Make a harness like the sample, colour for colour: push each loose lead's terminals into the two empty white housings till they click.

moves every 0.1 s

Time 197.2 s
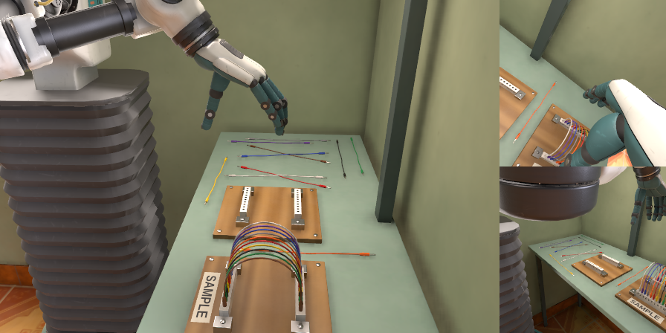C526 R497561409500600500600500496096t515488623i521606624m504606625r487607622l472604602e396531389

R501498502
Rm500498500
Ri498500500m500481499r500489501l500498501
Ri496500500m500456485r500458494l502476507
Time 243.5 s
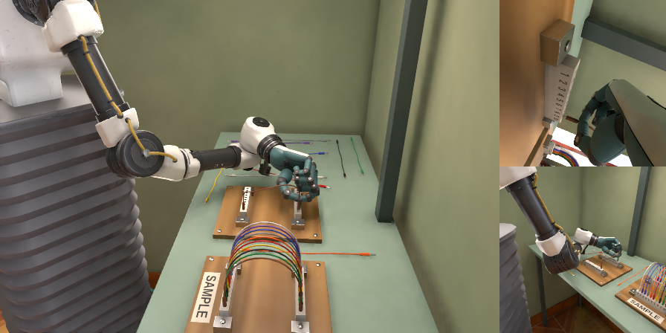C526 R526618441492535407600499491000t517541607i519551608m507544570r490540562l479540556e440591446

R499509499m500500497r500500497l500500498
R498510499m500500497r500500497l500500498
R498509499m500500497l500500498
R498509499m500500497r500501497l500501498
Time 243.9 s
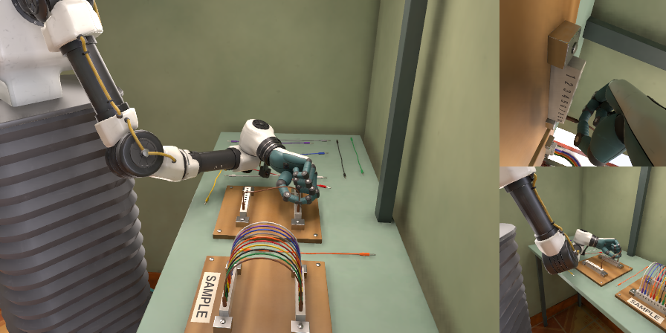C526 R526619441492535407600498491000t517541607i519551608m507544566r490540559l479540553e440591446

Rm500500497l500501498
Rm500500497
Rm500501498r500501499l500501499
Rl500501499
R498508499t504523482
R499505500t503516488i504485487m500500502r500500501l500499501
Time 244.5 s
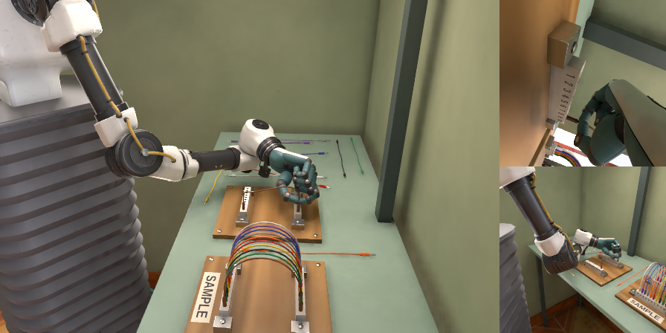C526 R526619441493536407600498491000t517541606i519551608m507545563r490541557l478542551e440591446

R499501500t501502497i501500496m499499504r500499506l501498503
R500497501t500491500i499511499m499497508r500499505l500499505
R500494503t500488502i498513500m499499509l500499504
R500490509500500500500t500488502m500500506r500500502
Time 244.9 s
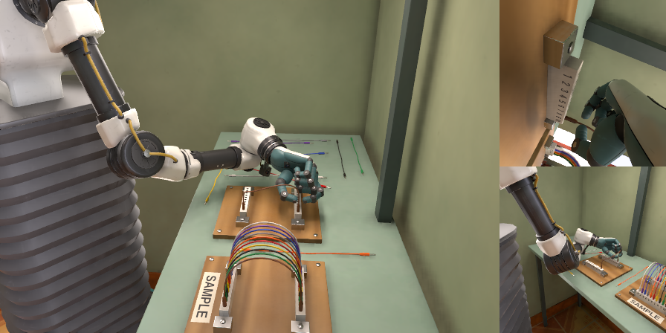C526 R526618442492536407600500491005t518532607i518562607m506543572r490540562l478540556e440591446

R500488517t500495500i499504501m500501503r500500502l500500502
R502486524502500500500t500500499r500500502
R504487527505499500500m500500501r500500502l501500502
R507492528509498500500i500499500r500500502
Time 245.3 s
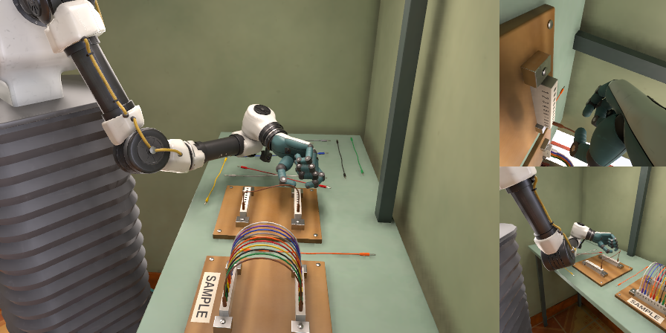C526 R528614451493541409600500492008t518530606i518564608m506543574r490540565l478540558e441592452

R509498529512498500500
R510504530515497500500l500499501
R510507530517497499500
R510508531519497499500l500500501
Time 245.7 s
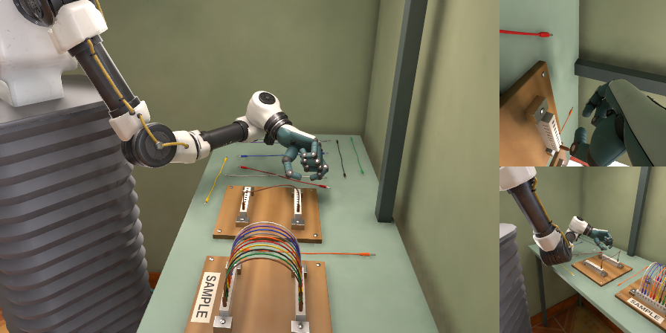C526 R532617464496559419600501496008t518531606i518564608m506543574r490540566l479539559e444591459

R509508533519497499500
R509507535520497500500
R508505536520497500500
R508503537519497499500
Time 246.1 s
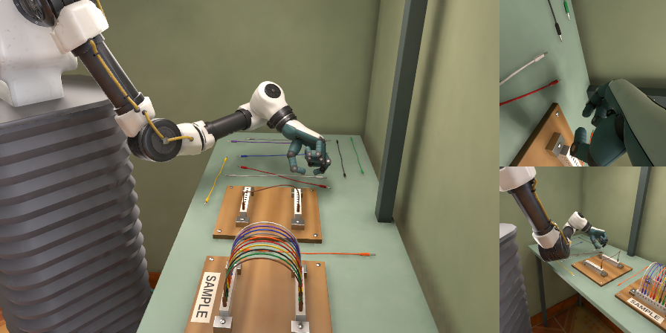C526 R536621479499579438600502501008t518531606i518564608m506543574r490540566l479539560e446590464

R507502538519498499500
R506500539520498500500
R506497539520498500500
R505495540519498500500
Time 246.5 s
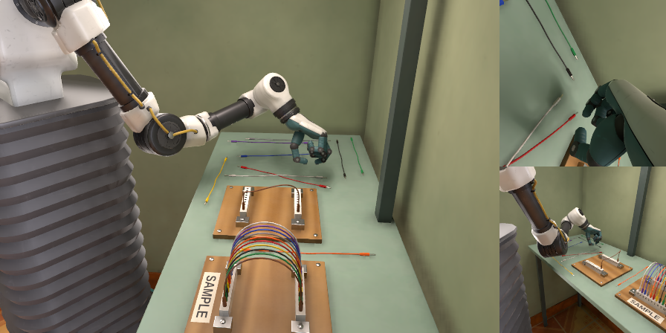C526 R540622496501593462600501504008t518531606i518564608m506543574r490540566l479539560e448589470

R504494541519498500500
R504492541519498500500
R503490541520498500500
R502487542520498500500
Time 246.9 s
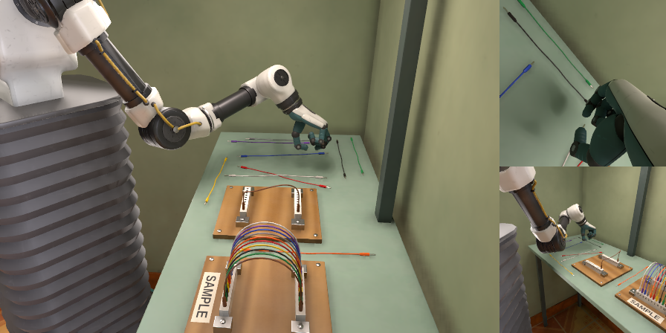C526 R542619514501599489600500507008t518531606i518564608m506543574r490540566l479539560e450587475

R501486542520498501500
R501483542519498501500
R500482541519499501500
R499483534516499501500
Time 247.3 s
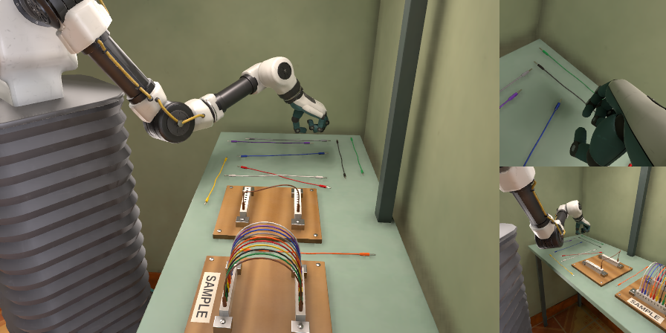C526 R542613532499599515600499508008t518531606i518564608m506543574r490540566l479539560e451585480

R499486525512499501500
R499491514507499500500
hold
hold
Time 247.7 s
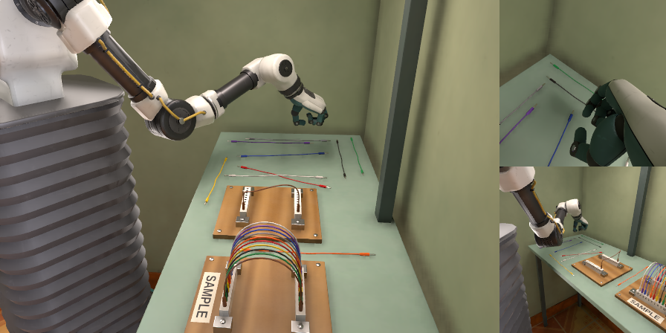C526 R542611537499597523600499510008t518531606i518564608m506543574r490540566l479539560e452584482

hold
hold
R499498500
hold
R499498499
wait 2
